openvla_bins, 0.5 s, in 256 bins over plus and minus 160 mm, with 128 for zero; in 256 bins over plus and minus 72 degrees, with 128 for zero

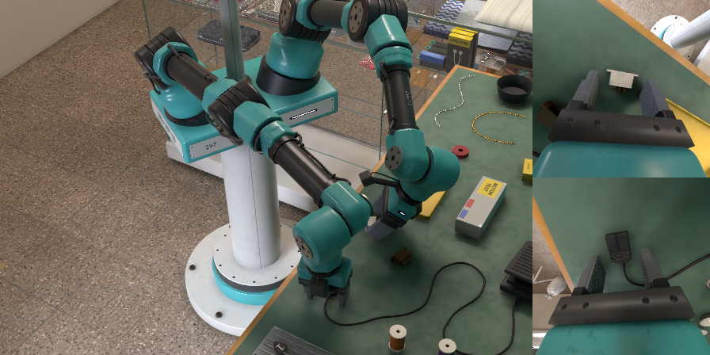R 123 230 1503, 14 66 74, 93 18 -33, 56. L 244 92 1640, -51 58 63, 17 -65 74, 66. Camera 1183, -6 -75 -66

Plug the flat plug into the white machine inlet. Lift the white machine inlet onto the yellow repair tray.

127 127 127 128 128 128 50 126 127 127 128 129 129 76
